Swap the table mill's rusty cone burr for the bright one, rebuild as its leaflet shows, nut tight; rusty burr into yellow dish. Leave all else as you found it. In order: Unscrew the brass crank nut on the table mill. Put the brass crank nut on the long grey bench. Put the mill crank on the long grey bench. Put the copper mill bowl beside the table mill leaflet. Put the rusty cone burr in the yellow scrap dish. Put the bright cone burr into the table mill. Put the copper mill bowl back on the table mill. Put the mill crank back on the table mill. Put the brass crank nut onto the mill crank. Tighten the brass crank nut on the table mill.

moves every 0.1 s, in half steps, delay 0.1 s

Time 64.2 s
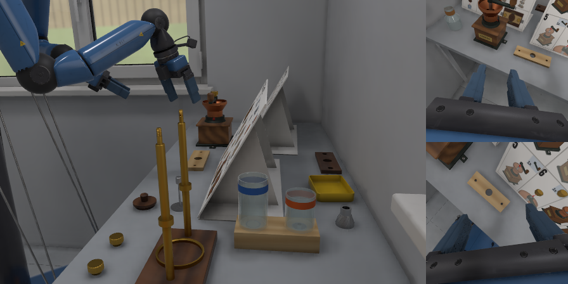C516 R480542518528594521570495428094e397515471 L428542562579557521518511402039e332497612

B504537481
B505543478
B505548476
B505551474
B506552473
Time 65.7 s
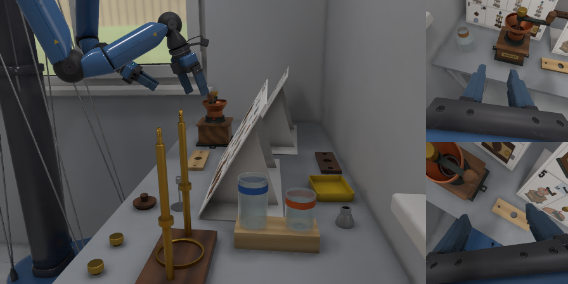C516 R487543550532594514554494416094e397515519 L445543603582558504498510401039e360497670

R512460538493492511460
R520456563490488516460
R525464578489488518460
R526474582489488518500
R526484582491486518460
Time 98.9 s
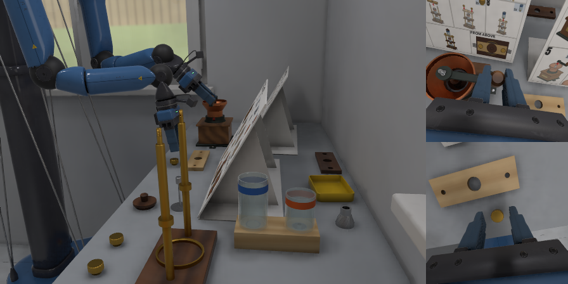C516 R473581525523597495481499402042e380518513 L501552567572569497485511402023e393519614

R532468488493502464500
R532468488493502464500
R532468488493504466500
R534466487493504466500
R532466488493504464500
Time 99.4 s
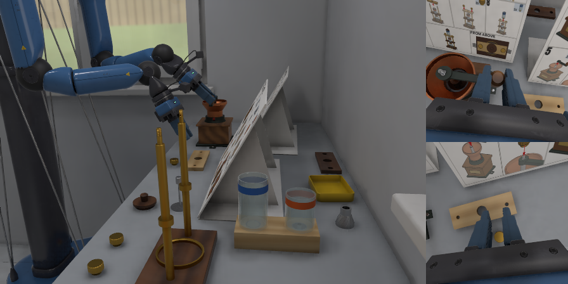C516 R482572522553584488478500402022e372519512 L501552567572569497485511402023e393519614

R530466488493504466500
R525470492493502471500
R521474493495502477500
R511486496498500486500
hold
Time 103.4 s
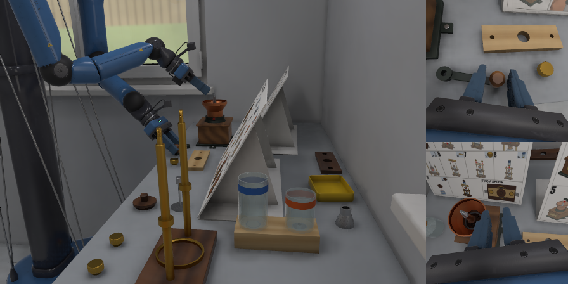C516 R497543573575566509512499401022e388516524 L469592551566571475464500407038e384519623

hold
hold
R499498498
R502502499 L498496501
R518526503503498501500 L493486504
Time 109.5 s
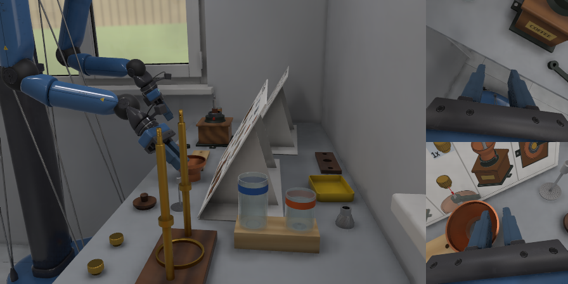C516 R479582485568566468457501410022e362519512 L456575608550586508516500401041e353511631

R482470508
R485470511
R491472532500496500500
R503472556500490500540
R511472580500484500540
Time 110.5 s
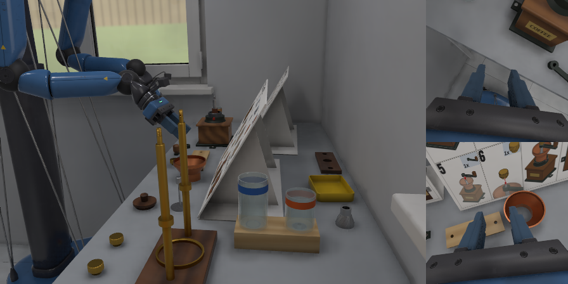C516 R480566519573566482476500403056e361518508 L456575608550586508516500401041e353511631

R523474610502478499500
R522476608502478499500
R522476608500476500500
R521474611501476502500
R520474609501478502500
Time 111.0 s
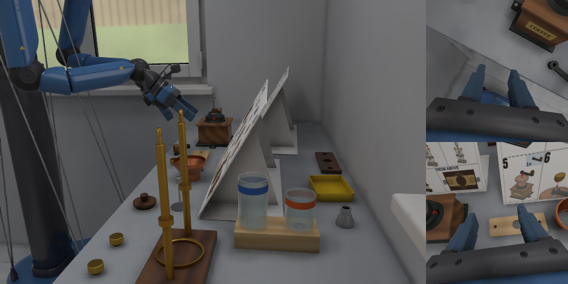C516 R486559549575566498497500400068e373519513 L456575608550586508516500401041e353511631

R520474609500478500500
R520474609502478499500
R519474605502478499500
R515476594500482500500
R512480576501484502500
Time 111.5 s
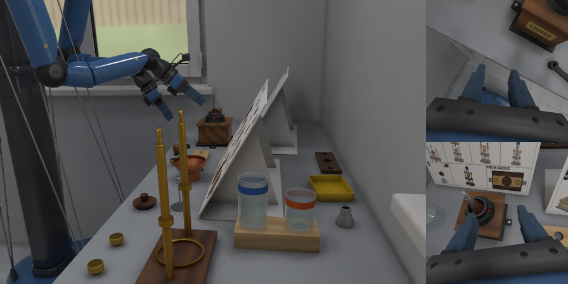C516 R492552579574566513517500402068e386517523 L456575608550586508516500401041e353511631

R507488542
R502496512
hold
hold
hold
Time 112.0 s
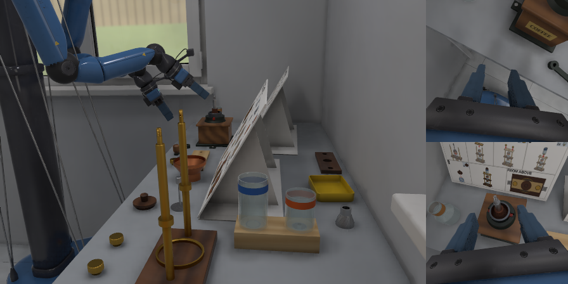C516 R493550587573566517523500403068e389516526 L456575608550586508516500401041e353511631

R515524501499498498500
R529548505499496498500
R537556509
R537556509
R532550507
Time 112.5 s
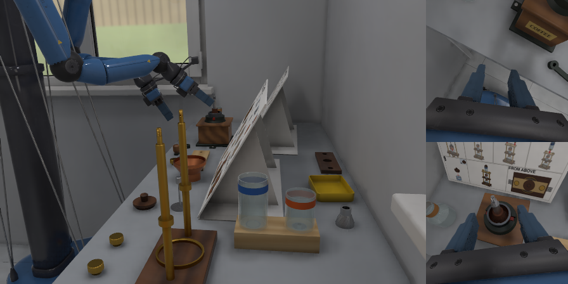C516 R499560588573566518524500403068e394514529 L456575608550586508516500401041e353511631

R525540507
R514522504
hold
hold
R498498501500500500460
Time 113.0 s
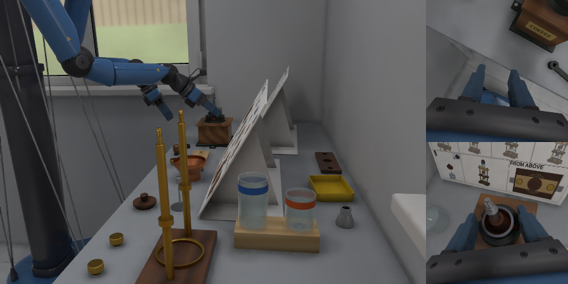C516 R504567589573566518524500403068e398512532 L456575608550586508516500401041e353511631

R500500500500500500460
R500500500500500500460
hold
hold
R500500500500500500460
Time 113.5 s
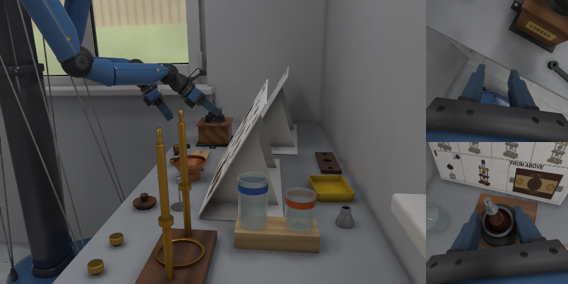C516 R504567589573566518524500403052e398512532 L456575608550586508516500401041e353511631

R500500500500500500490
R500500500500500500490
R500500500500500500490
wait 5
R500476500
R500450500
R500436500
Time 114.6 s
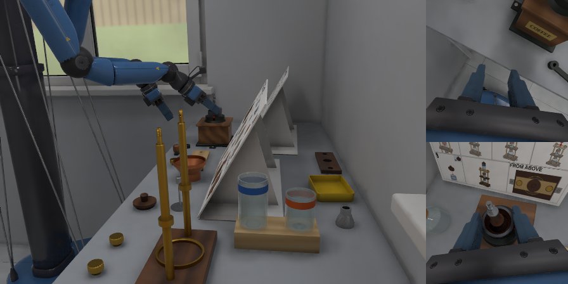C516 R504562589573566518524500403052e397513531 L456576608550586508516500401041e353511631

R500432500
R500428500
R500430500
R501436502
R499442498 L504496499
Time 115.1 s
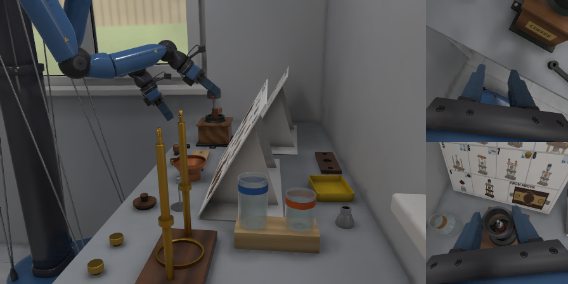C516 R503544589573566518524500403052e397513531 L456575608550586508516500401041e353511631

R492448482500504500500 L522476489500502500500
R481452460500506500500 L541454478500504500500
R467452437499510498500 L552434473500504500500
R460450420499512498500 L558424471500504500500
R456450415500512500500 L564424469500504500500
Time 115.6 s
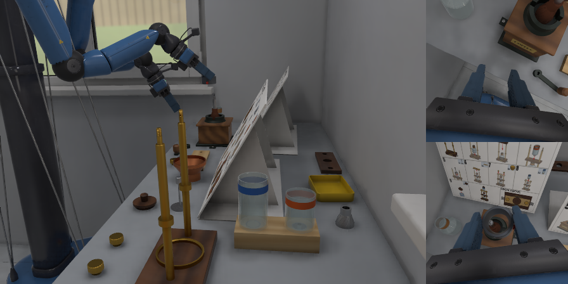C516 R497529577574566513518500402052e391516525 L467562603551586506513500401041e363515627

R456450413500514500500 L570430469501504502500
R456452413500514500500 L576438469501506502500
R458454415500514500500 L585448469500506500500
R463458424498512501500 L589460470500504500500
R470464440498510501500 L591468469500504500500
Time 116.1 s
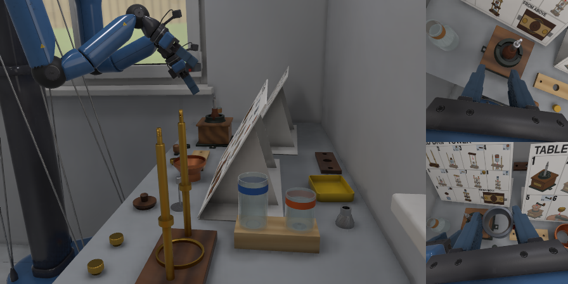C516 R485516554575566505506500400052e381518517 L489546594550586504508500400041e388519618

R483480466 L581480470500504500500
L566492477500504500500
L536498488
L510498497
hold
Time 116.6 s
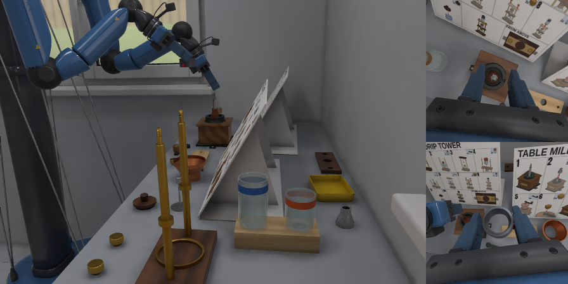C516 R483514549575566503504500400052e379518516 L504544589550587503505500400041e403518612

hold
hold
hold
L500530500
L500558500499500498500
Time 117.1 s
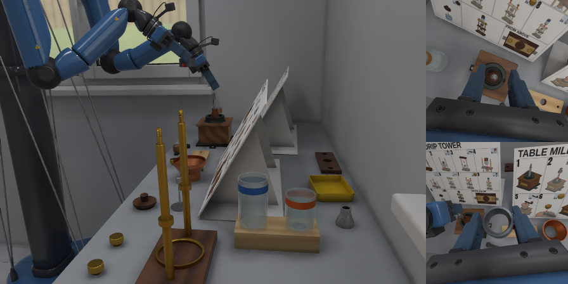C516 R483514549575566503504500400052e379518516 L504546589550587503505500400041e402518613

L500568500
L500566500
L498560501
L498548501
L500526500
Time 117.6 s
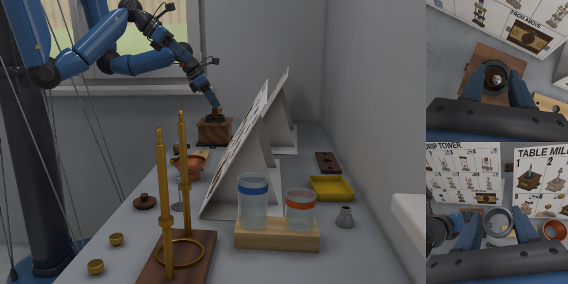C516 R483514549575566503504500400052e379518516 L504564589551586503505500400041e399518614

hold
hold
L500498500500500500460
hold
hold
hold
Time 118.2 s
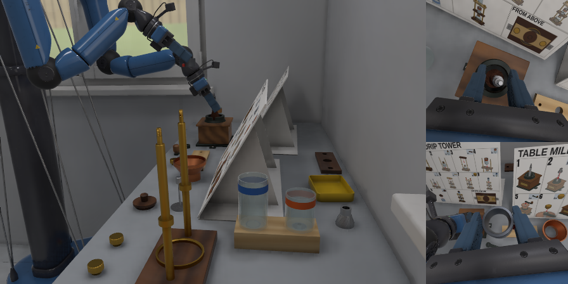C516 R483514549575566503504500400052e379518516 L504564589551586503505500400024e399518614

hold
hold
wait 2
L500474500
L500450500
L500436500
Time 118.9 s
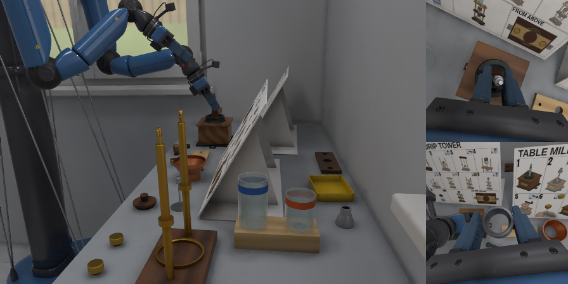C516 R483514549575566503504500400052e379518516 L504561589551586503505500400021e399518614

L499430498
L497426499
L498428501
L500432500
L499438503
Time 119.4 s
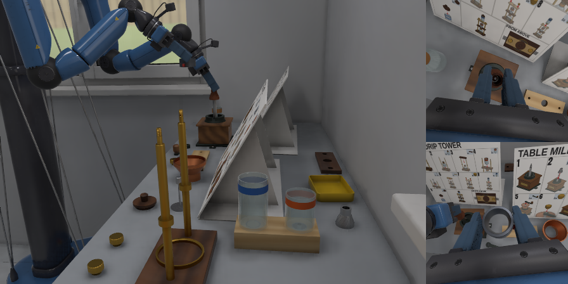C516 R483514549575566503504500400052e379518516 L504542589551586503505500400021e403518612

L486446517500496500500
L469452535500490500500
L452452555500486500500
L441450571500484500500
L434450578501482502500
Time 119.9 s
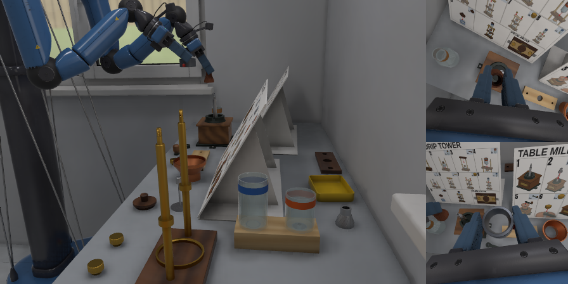C516 R483514549575566503504500400052e379518516 L496527598551586506513499401021e400518614

L434452576501482502500
L443458566500484500500
L456466554500488500500
L474480531503492501500
hold
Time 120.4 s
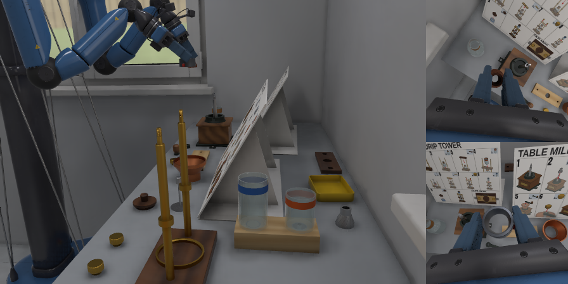C516 R483514549575566503504500400052e379518516 L481516616549586512526499404021e394519617

hold
hold
hold
B502498498
L498498501 B505494494
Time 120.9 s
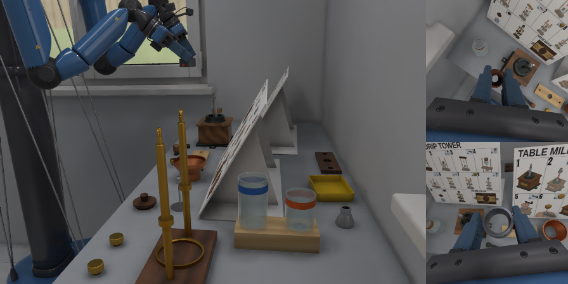C516 R483514549575566503504500400052e379518515 L481516616549586514527500404021e394519616

B509490490
B513486486
B516482482
B520478479
B523475475
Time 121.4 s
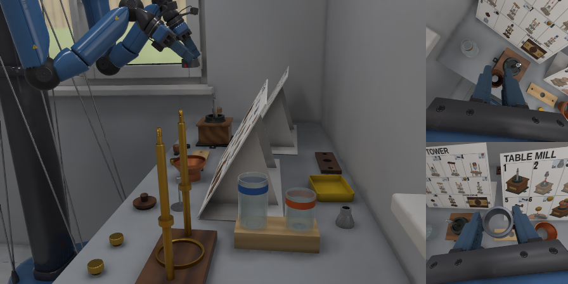C516 R487514535575566499499499400052e382518505 L488516601549586511522500402021e403519604

B525471471
B527468469
B530465466
B532463463
B534460461
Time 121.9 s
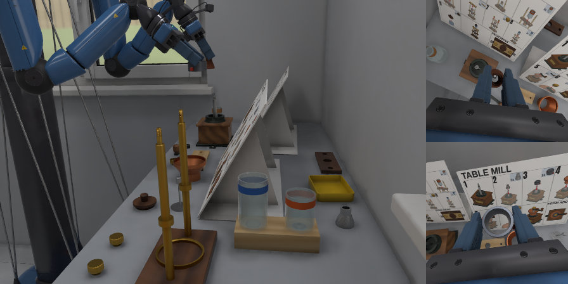C516 R493514500575566489487499401052e386518481 L503516566550586505510500401021e419519578

B536459460
B537457458
B538456457
B538455456
B538455456
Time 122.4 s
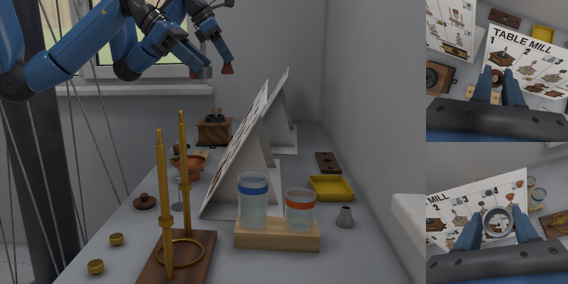C516 R496514451572566478471500404052e387518450 L516516515550586497494500400021e436519540

B538455456
B538456457
B537456458
B536458459
B535460460
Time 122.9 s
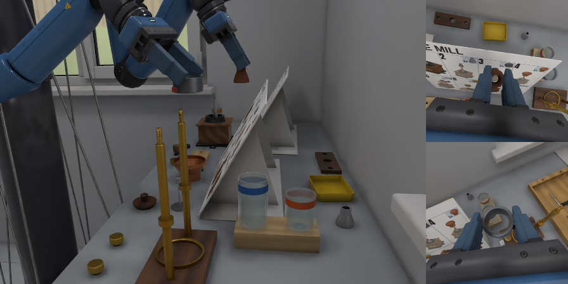C516 R490514401567566466455500411052e383518419 L521516461549586489478500403021e445519499

B533462462
B531464465
B529467468
B526470471
B523473474
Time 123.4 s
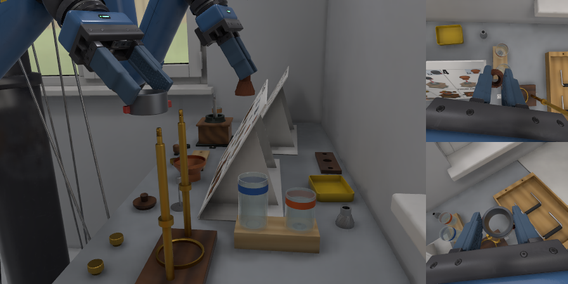C516 R479514362562566457443500418052e375518395 L517516416547586482464500407021e448519466

B521477477
B517481481
B514485484
B511489488
B507493493
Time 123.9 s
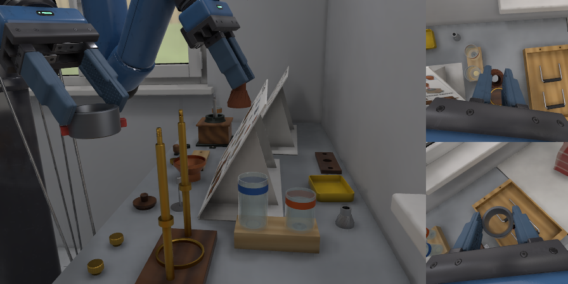C516 R471514340558566453437500422052e370518383 L513516392546586479457500410021e448519449

B503496497
hold
hold
hold
hold
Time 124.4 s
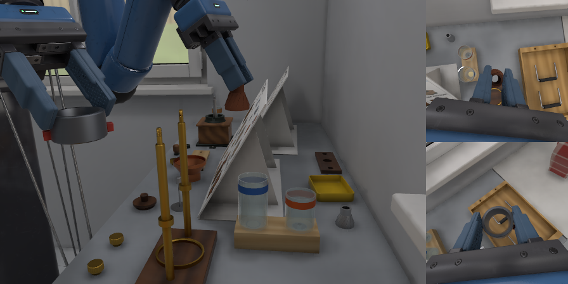C516 R469514338558566452437500423052e370518382 L512516390546586478456500410021e448519447

hold
L519516521499494503500
L540530546500486506500
L555536562499480509500
L566536567499474509500
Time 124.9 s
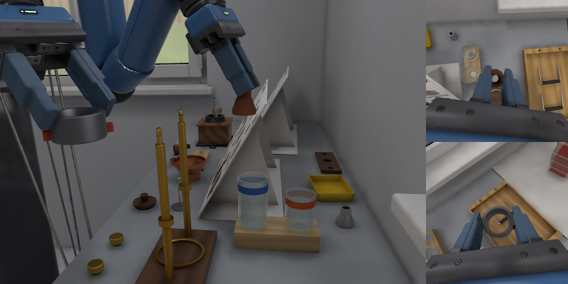C516 R469514338558566452437500423052e370518382 L518520396544588481463498407021e447519449

L571534570499470509500
L571530572501468510500
L568528575501464510500
L565530578501462510500
L561530579501458510500
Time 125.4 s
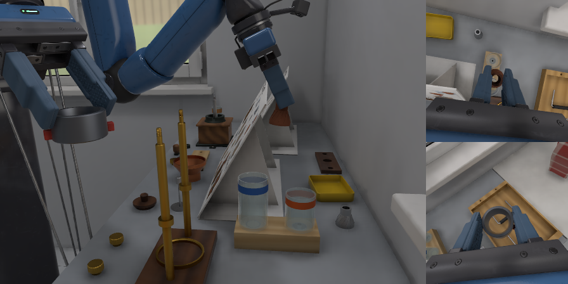C516 R470514338558566452437500423052e370518382 L538530416539592493493495400021e454518448

L560530582501454510500
L558534582502452508500
L559538580504448507500
L559544574506444506500
L560550569508442504500
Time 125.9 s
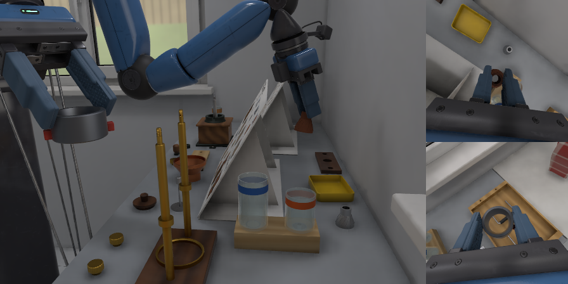C516 R469514338558566452437500423052e370518382 L554540438529595510538498408021e467516447

L560556563509440501500
L556560558510438499500
L545564555511436496500
L534564554513438494500
L524564555514438491500
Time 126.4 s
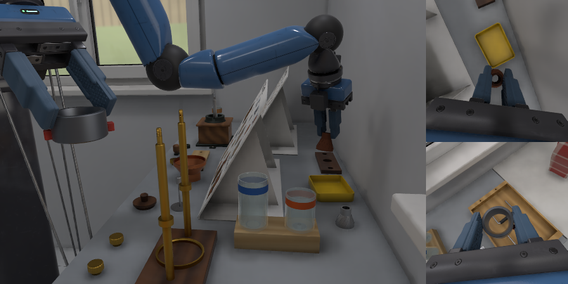C516 R470514338558566452437500423052e370518382 L568558455516593532583505444021e482511447

L515564552516440491500
L507562542517444488500
L503558530517450488500
L501544516510470493500
L501526504505490496500
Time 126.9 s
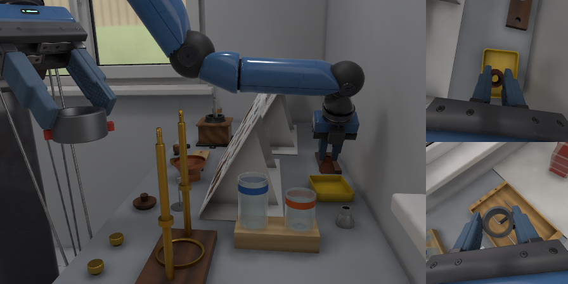C516 R470514338558566452437500423052e370518382 L571575467502587550600501493021e494504446

L499512498
hold
hold
hold
L505506503496498499500
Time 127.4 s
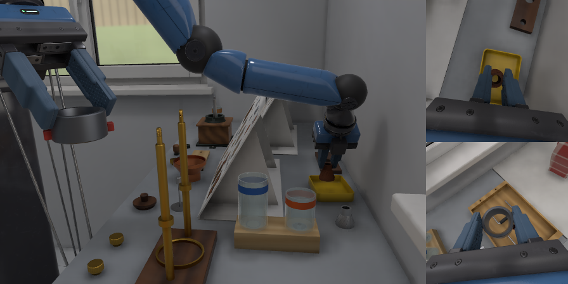C516 R469514338558566452437500423052e370518382 L571578467502586551600500495021e494504446

L509516503492498501500
L507524502
L503532501
L500532500
L500526500499500498519
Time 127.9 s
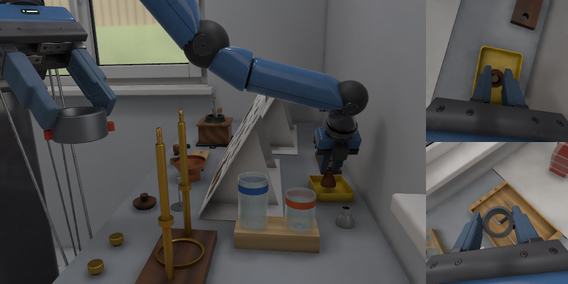C516 R470514338558566452437500423052e370518382 L573584467501588548600501496021e500500446

L500514500
hold
hold
L500500500
hold
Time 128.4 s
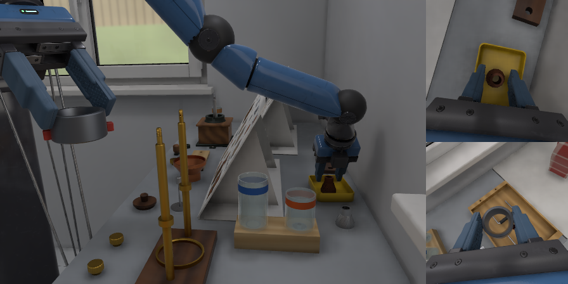C516 R469514338558566452437500423052e370518382 L573587467502588548600500496040e501499446

hold
hold
L500468500
L501438496500502500500
L498430482500510500500
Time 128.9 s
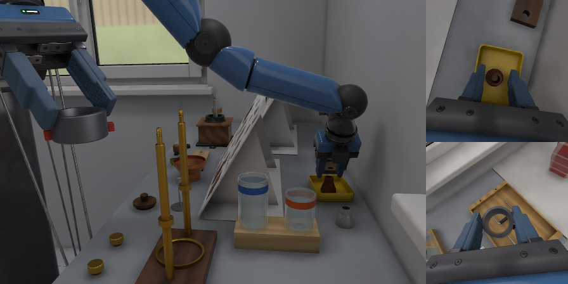C516 R470514338558566452437500423052e370518382 L573581467503588548600500495040e497502446

L497432463502520499500
L494436443503526501500
L495444424503530501500
L495460411502532499500
L494480403502530499500
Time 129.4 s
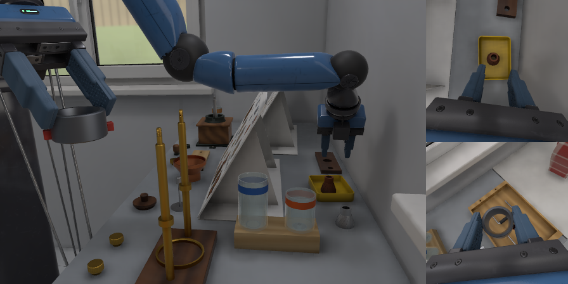C516 R469514338558566452436500423052e370518382 L572565450515587547596499470040e486508441

L494506403503530501500
L494526408503530501500
L495536424502526499500
L496536442500522500500
L499524469
